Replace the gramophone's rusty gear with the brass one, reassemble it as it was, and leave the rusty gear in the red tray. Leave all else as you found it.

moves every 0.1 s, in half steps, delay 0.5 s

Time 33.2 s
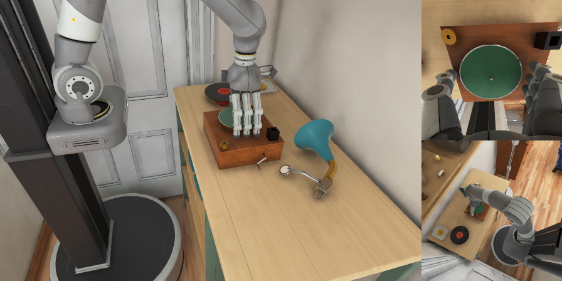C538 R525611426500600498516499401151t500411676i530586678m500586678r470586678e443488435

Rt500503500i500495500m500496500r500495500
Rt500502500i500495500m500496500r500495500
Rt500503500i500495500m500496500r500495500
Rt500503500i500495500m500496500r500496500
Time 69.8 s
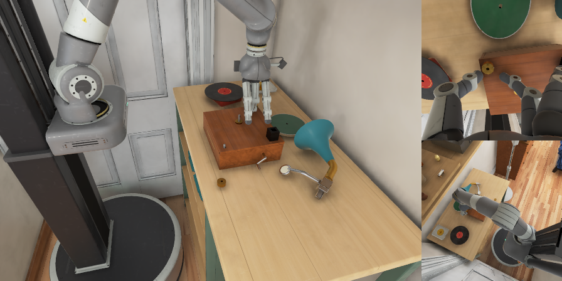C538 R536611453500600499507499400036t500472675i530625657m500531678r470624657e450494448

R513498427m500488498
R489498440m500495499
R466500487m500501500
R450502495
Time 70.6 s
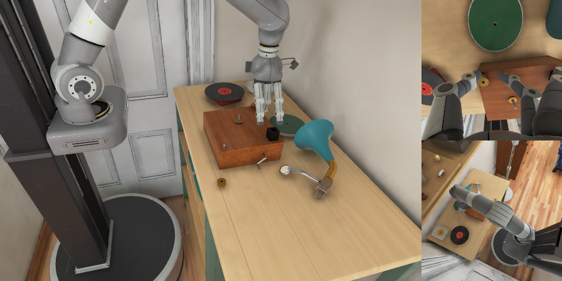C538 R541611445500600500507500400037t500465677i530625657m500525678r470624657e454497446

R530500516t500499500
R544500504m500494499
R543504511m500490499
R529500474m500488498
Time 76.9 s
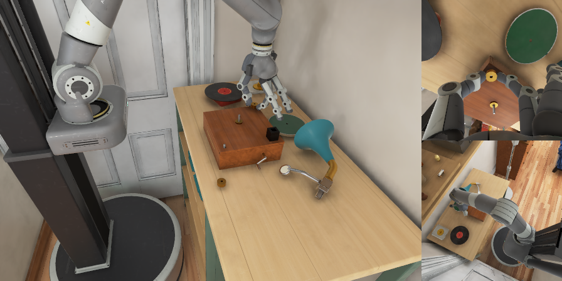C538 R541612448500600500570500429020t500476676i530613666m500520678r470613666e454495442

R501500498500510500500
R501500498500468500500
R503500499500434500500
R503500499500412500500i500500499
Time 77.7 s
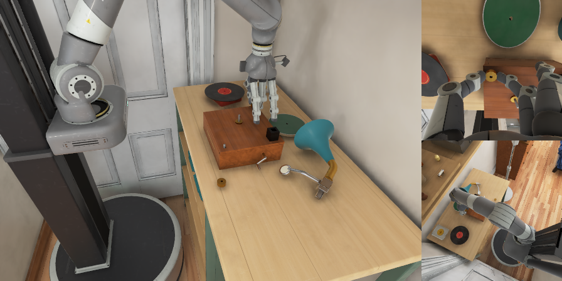C538 R541612448500600500545500411020t500476676i530598675m500519678r470598675e454496445

R500500500500404500500
R500500500501404503500
R499500502501404503500
R499500502500406500500
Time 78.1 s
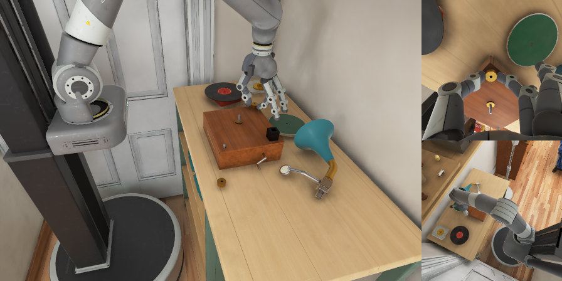C538 R541612448500600499590500456020t500476676i530598675m500519678r470598675e454495440

R497500501500404500500
R497500501499404502500
R498500499499404502500
R498500499500406500500
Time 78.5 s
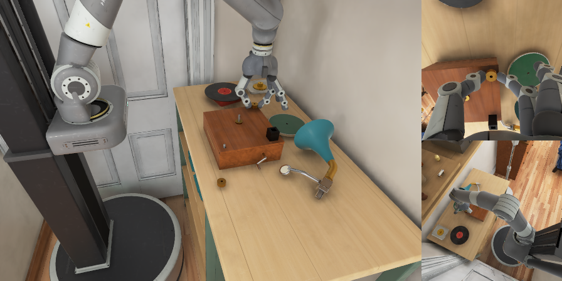C538 R541612448500600500593500537020t500476676i530595676m500520678r470598675e456495435

R498500499500406500500
R498498499500408500500
R498498499499424502500
R498496499499446502500
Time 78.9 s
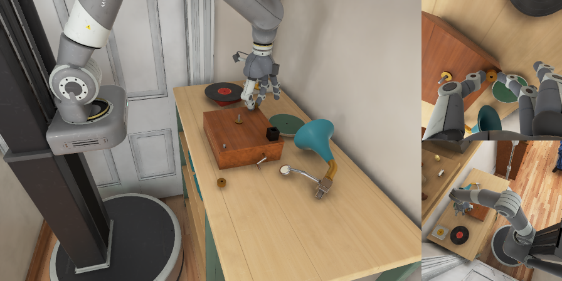C538 R541612448500600499552501585020t500476676i530595676m500520678r470598675e456494431

R498496499500474500500
R499498497500492500500
hold
R500500500500502500500
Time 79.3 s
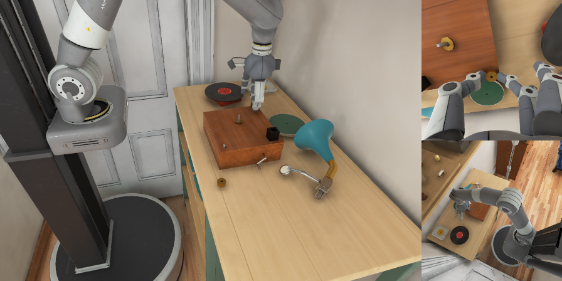C538 R541611448500600499483501599020t500476676i530595676m500520678r470598675e457494427

hold
R498498499
R498496499
R498490499
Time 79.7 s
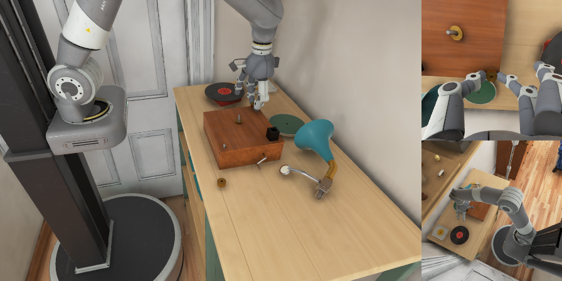C538 R540611448500600500475500597020t500476676i530595676m500520678r470598675e457494426

R500476500
R500464500500502500500
R498466505500510500500
R496476514500520500500
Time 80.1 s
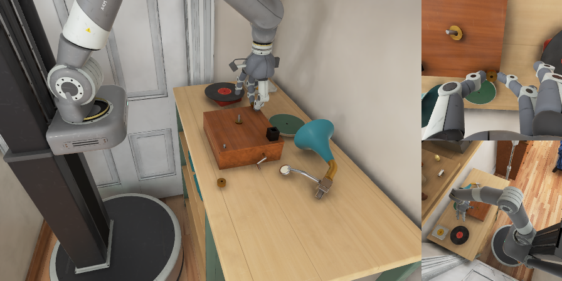C538 R540611448500600500476500597020t500476676i530595676m500520678r470598675e457494426

R494494528500536500500
R492512538500552500500
R490522542500560500500
R490524542500560500500
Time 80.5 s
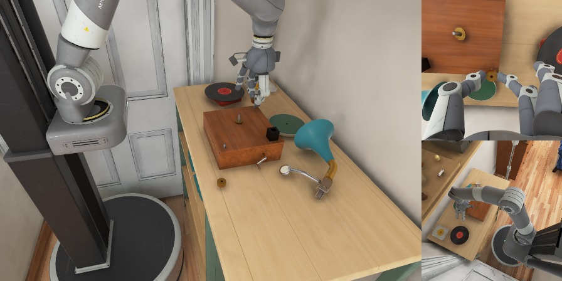C538 R540605449500600500479500598020t500476676i530595676m500520678r470598675e454493426

R488526543500560500500
R489536543500560500500
R490558542500558500500
R490576537501554498500
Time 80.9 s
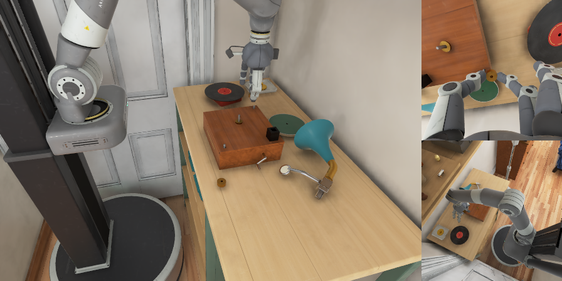C538 R538607457500600499520501598020t500476676i530595676m500520678r470598675e454493430

R491576525501538498500
R494564513500520500500
R498544504500508500500
R499526502
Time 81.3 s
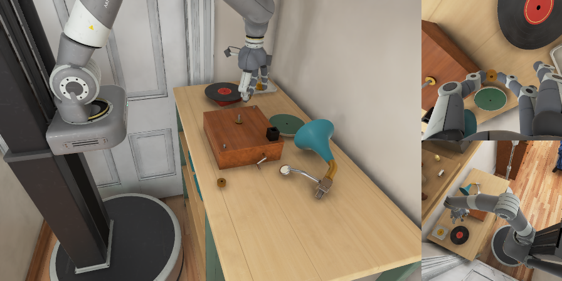C538 R536615466499600499557501582020t500476676i530595676m500520678r470598675e457496437

R500510500
R498504499
hold
hold
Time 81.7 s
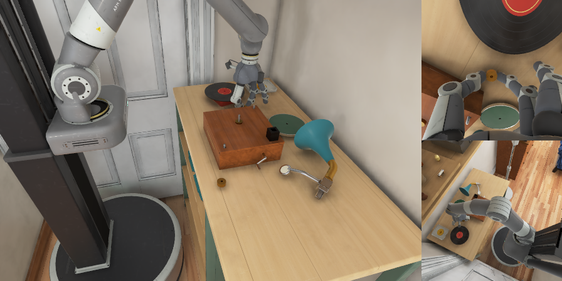C538 R535630469499600499572501569020t500476676i530595676m500520678r470598675e462500442

Rt500505498m500492497
Rt500499500m500499500
Rt500498500m500501500
Rt500497500m500503500
Rt500496500m500504500
Rt500493500i500508496m500509500r500507496
Rt500492500i500517491m500509500r500515491
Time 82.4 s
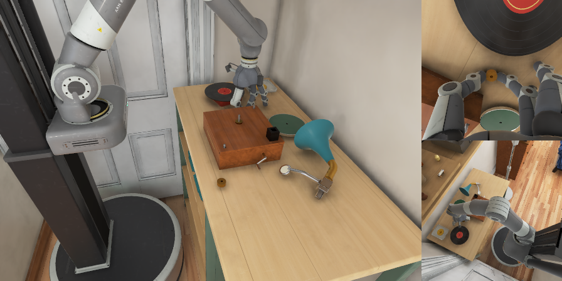C538 R535630469500600499572501569023t500475676i530595676m500521678r470598675e463501442

Rt500492501i500517491m500509501r500515490
Rt500493501i500516490m500507501r500514490
Ri500514489m500506501r500512491
R500488500t500501500i500512490m500499500r500511491
R500462500t500506499i500504497m500492498r500503497
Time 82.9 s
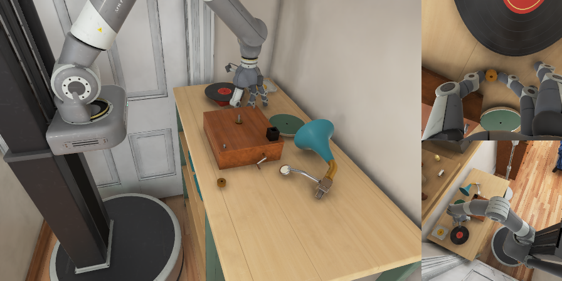C538 R535630469500600499572501569031t500471675i530602673m500526677r470604672e463501442

R500436500t500511497i500493506m500484496r500495504
R500422500i500492506m500486496r500492506
R500424500t500498501i500504497m500505502r500505496
R500436500
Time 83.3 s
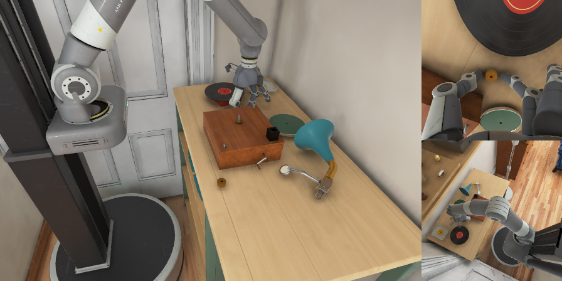C538 R535630469500600499572501569041t500466676i530620660m500531678r470621661e462500441

R500456500
Rm500505501
Ri500502498
hold
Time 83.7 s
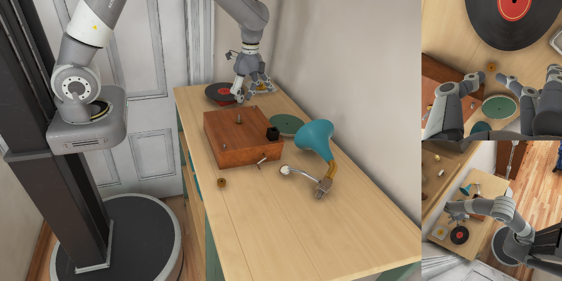C538 R535612469500600499572500570024t500474674i530620662m500521676r470619662e455495439

hold
Rt500497501i500501499m500503501
Rt500484505i500495504m500518505
Rt500460506i500483512m500534505
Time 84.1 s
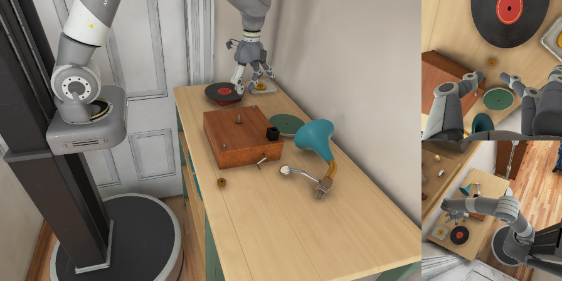C538 R535609469500600499572501569035t500470676i530623658m500528678r470625657e453494438

R500498500t500447501i500474516m500548502
Rt500451496i500480512m500545497
Ri500490504m500532494
Rt500486496i500500499
Rt500493497i500501498
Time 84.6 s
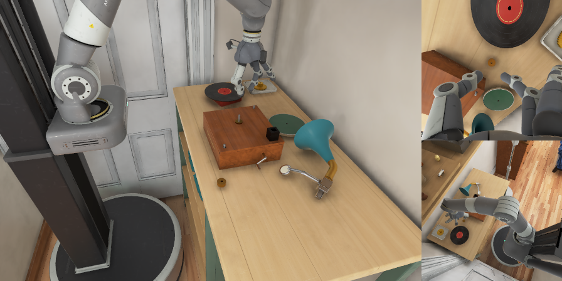C538 R535609469500600499572501569064t500457680i530615665m500544682r470625657e454494438

Rt500495498i500498499m500502499
R500500496500504500500t500506499i500489501m500492500
R503498488500512500500t500511499i500486500m500488500
R505494480498518499500i500488500m500488500
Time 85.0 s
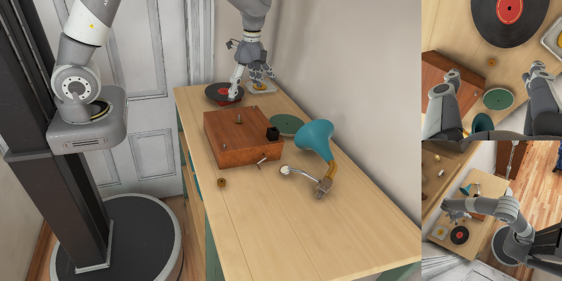C538 R535608469500600499572501569152t500412678i530592679m500587680r470625657e453494438

R506492472498524499500t500509499i500490500m500489500
R505492469498528499500t500507500i500489500m500489500
R507492466496532500500t500507500i500489500m500489500
R507490464496534500500t500507500i500489500m500489500
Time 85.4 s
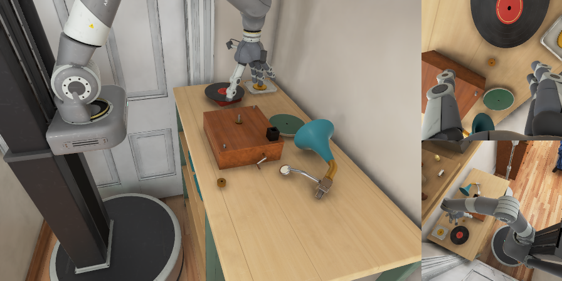C538 R535608469500600499574501568151t500411677i530586679m500586679r470625657e453494438

R507490464496534500500t500507500i500489500m500489500
R508490462496534500500t500507500i500489500m500489500
R507490464496534500500t500508500i500489500m500489500
R507492464496534500500t500509500i500489500m500489500e498500505
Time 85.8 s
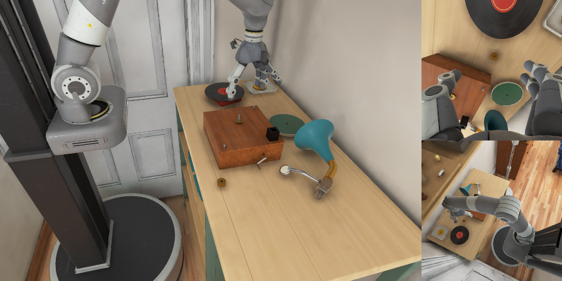C538 R537606462500600497587502549122t500424676i530570678m500569678r470625657e452493437

R507490464496532498500t500509500i500488500m500488500
R507490464496532498500t500510500i500488500m500488500
R508490462496534500500t500510500i500488500m500488500
R507492464496534500500t500510500i500488500m500488500
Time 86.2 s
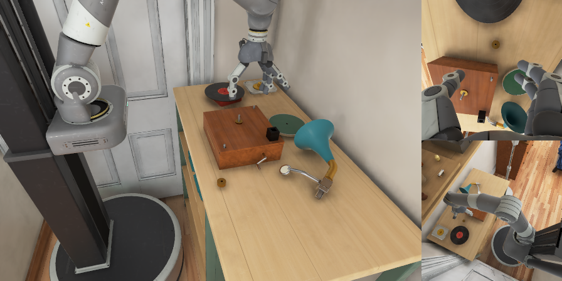C538 R538604454499600495596503528104t500430677i530559678m500558678r470625657e452493437

R507492464496534500500t500510500i500489500m500489500
R507490464496534500500t500510500i500494500m500494500
R508490462496534500500t500511500i500496500m500496500
R509490465496532500500t500511500
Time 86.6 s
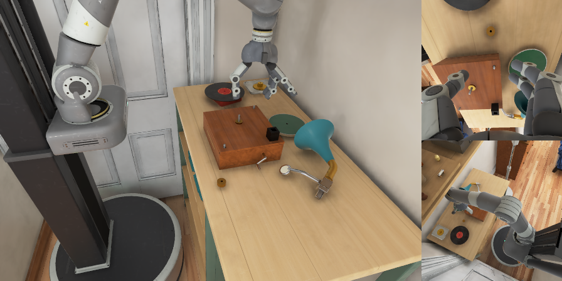C538 R540602446498600492600503502081t500440677i530545678m500545678r470625657e452493437

R507490464496532498500t500512500
R507490464496534498500t500502499i500497499m500498499r500499501
R508490462496534500500t500504499i500495499m500496499r500496504
R509492465496534500500t500502499i500499500m500499500r500499500
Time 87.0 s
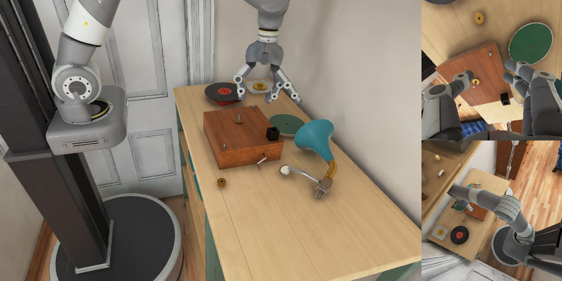C538 R542600437495599490596502472058t500452677i530534678m500534678r470625657e454494437

R507494464497534501500t500507499i500498500m500498500r500498501
R508494462497532501500t500503500i500502500m500502500r500502498
R508496462497534501500t500502500i500500499m500500499
R507500464497534503500t500501500i500502500m500502500
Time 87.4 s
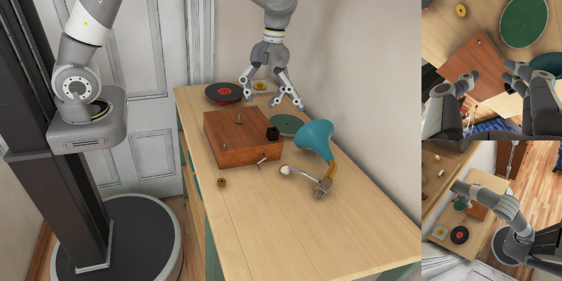C538 R543598430493599489587501451048t500460676i530532678m500532678r470624657e456495436

R508504462497534503500
R508506462498534504500
R508510462498534504500
R509510465499532502500
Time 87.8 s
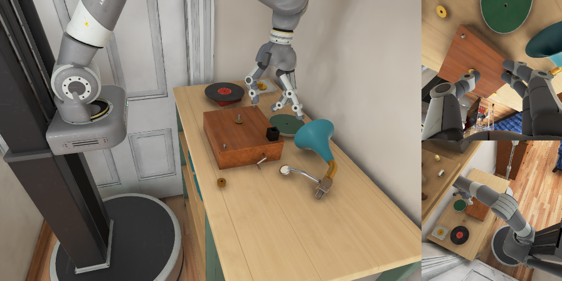C538 R545597421489599489569500428043t500464676i530531678m500531678r470624657e459497436

R507508466499530502500
R505506469499526502500
R506506476497520501500
R503508484497514501500
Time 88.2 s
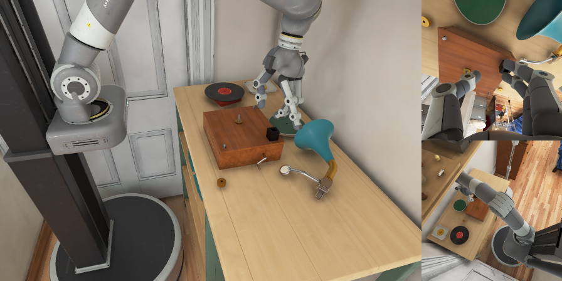C538 R546598412483598491548500412044t500465676i530532678m500532678r470624657e465501435

R501512492499508502500
R502510496500504500500
R501504498
hold
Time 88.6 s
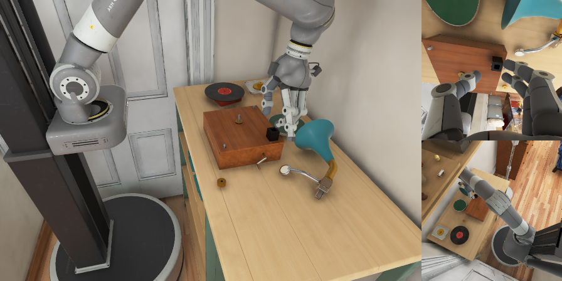C538 R548599406481598494531500405044t500465676i530532678m500532678r470624657e469504433

R500500500500500500500
R500500500
hold
hold
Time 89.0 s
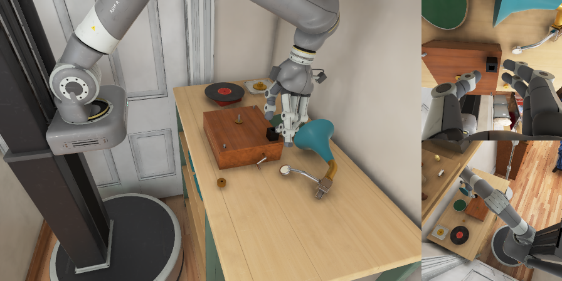C538 R548601405480598494525500403044t500465676i530532678m500532678r470624657e471505433

hold
hold
R499518502
R499534502
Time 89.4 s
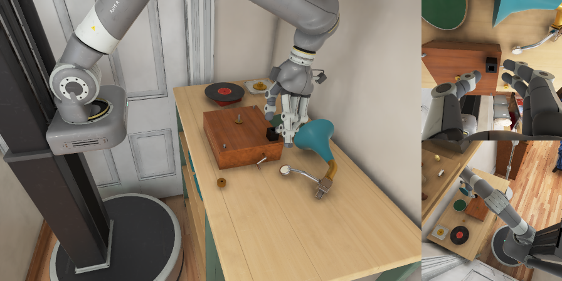C538 R548601404480598494525500403044t500465676i530532678m500532678r470624657e471505433

R499540502502500501500
R500534500
R500524500
R500518500
R500510500
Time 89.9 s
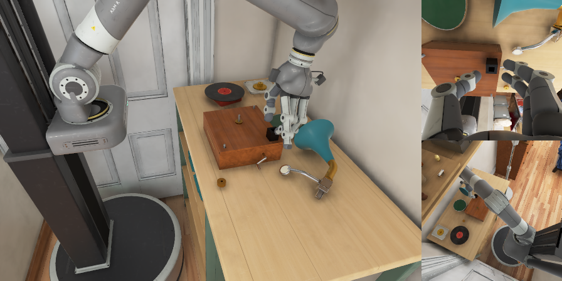C538 R548606405479598495525500403044t500465676i530532678m500532678r470624657e472506433

hold
hold
Rt500504500i500496500m500496500
Rt500511500i500489500m500489500
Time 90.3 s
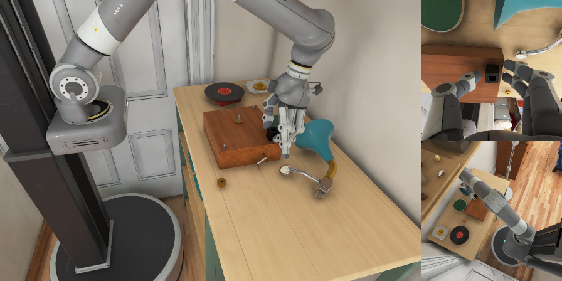C538 R548611405479598495525501403044t500465676i530532678m500532678r470624657e474508433

Rt500511500i500489500m500489500
Rt500511500i500488500m500489500
R499502502500500500500t500502499i500497499m500498499
Rt500512495i500489496m500491497r500495504
Rt500524489i500480491m500483492r500493506
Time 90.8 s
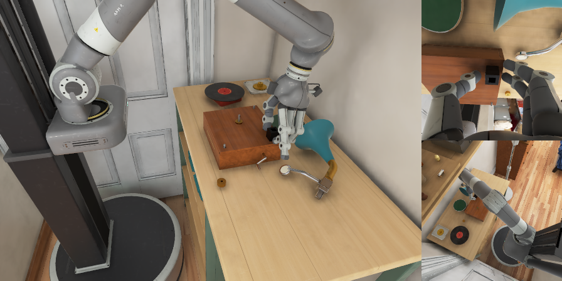C538 R548611405479598495525501403038t500468676i530529678m500529678r470624657e474508433

Rt500529487i500474490m500478491r500493506
Rt500528487i500474490r500492506
Rt500529487i500472489m500478491r500492506
Rr500492506
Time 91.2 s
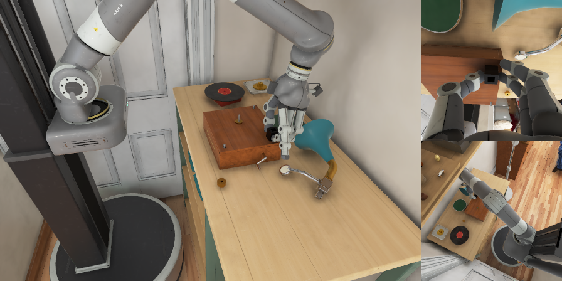C538 R548611405480598495524500403024t500474675i530526678m500522678r470624658e473507433

Rt500528487r500492505
Rr500492505
Rr500492505
Rr500492505
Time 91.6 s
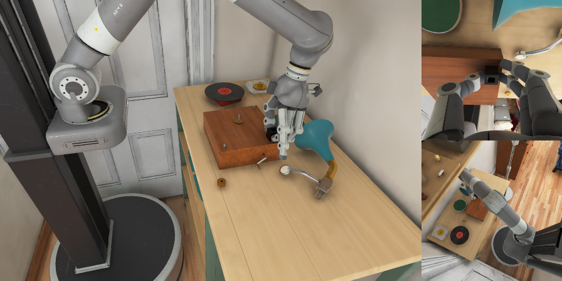C538 R548611405480598494524499403021t500476675i530526678m500521677r470616664e473507433

Rr500493504
hold
R499498502499500502500
R499494502494502504500
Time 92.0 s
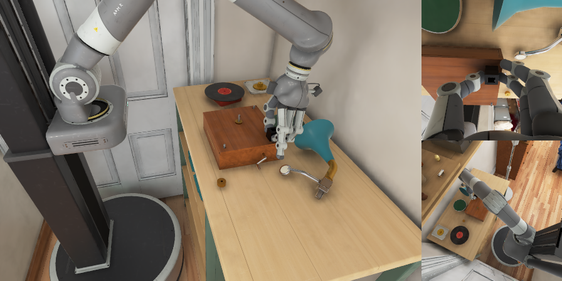C538 R548611405480598494524499403021t500476675i530526678m500521677r470605671e473507434

R501488503492504503500
R501484503494502504500r500498500
R499480502497500503500
R500480500
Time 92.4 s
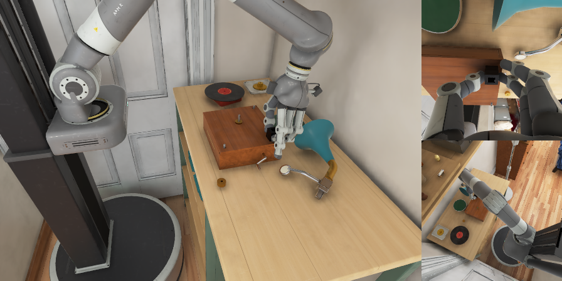C538 R548611405480598493524498403021t500476675i530525678m500521677r470599675e473507434

R500486500r500498501
hold
hold
hold
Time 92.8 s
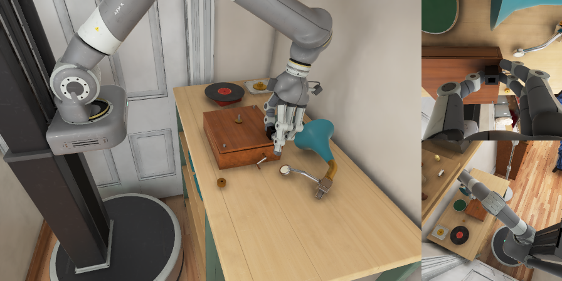C538 R548609405478597489522494403021t500476675i530525678m500521677r470597675e473508436

hold
hold
hold
R499494497505502502500
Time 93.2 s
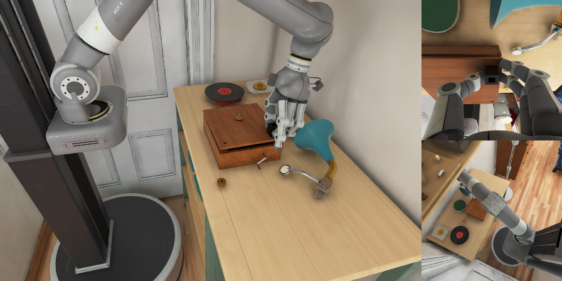C538 R548607405479597488522493403021t500476675i530525678m500521677r470595676e472507436

R497488497507504503500
R499480497505502502500
R498472499504500502500
R500456500
R500446496503502503500
R500454485
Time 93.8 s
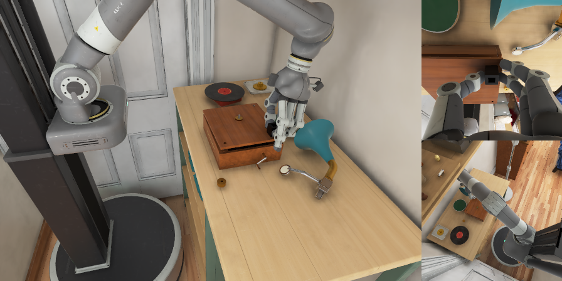C538 R548607405478597490521495402021t500476675i530525678m500521677r470595676e472507435

R503472469
R507490446
R510506428
R510512419
